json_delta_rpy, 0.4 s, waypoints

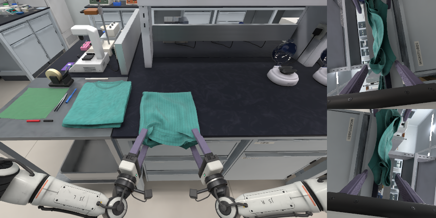R 494 -128 854, 97 25 -4, 4 0 100, 89. L 492 79 856, 96 -26 -3, -4 -1 -100, 89. Base. Head 0 45. Camera 152 0 1374, 71 0 -70, 0 -100 0

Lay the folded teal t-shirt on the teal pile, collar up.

{"right": {"position": {"x": 0.9, "y": 0.0, "z": 1.7}, "grip": 0.65}, "left": {"position": {"x": 0.9, "y": -0.1, "z": 1.2}, "grip": 0.65}, "base": {"forward": 0.1, "left": 0.0, "turn_left": 0.0}}
